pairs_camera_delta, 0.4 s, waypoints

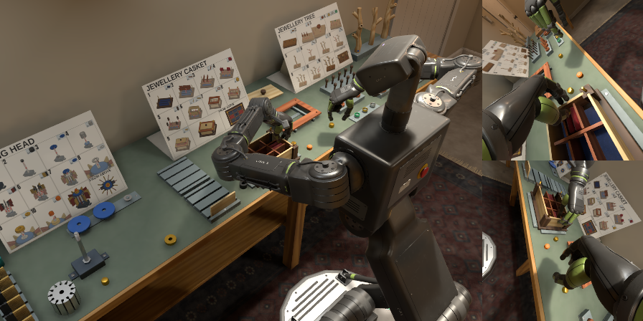R 364 -162 1670, -1 74 67, -100 1 -3, 18, tips 15 24 124, 16 70 126, 6 43 74, -10 40 66, -22 39 59. L 153 -84 1668, 2 71 70, -73 49 -48, 13, tips 15 -33 124, 24 -61 126, 7 -61 126, -9 -40 66, -21 -40 59. Base. Camera 1125, -1 -75 -67

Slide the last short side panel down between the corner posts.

R: position x=+0 y=+0 z=+0 grip=-1 thumb thumb_x=+0 thumb_y=+1 thumb_z=+0 index index_x=+0 index_y=+0 index_z=+0 middle middle_x=+0 middle_y=+1 middle_z=+0 ring ring_x=+0 ring_y=+0 ring_z=+0 little little_x=+0 little_y=+0 little_z=+0 | L: position x=-3 y=-34 z=-34 rotation rx=-0.1 ry=-4.8 rz=-4.2 grip=+18 thumb thumb_x=+0 thumb_y=+9 thumb_z=+0 index index_x=+0 index_y=-9 index_z=+0 middle middle_x=+0 middle_y=-9 middle_z=+0 ring ring_x=+0 ring_y=+0 ring_z=+0 little little_x=+0 little_y=+0 little_z=+0 | base forward=+0 left=+0 turn_left=+0.0
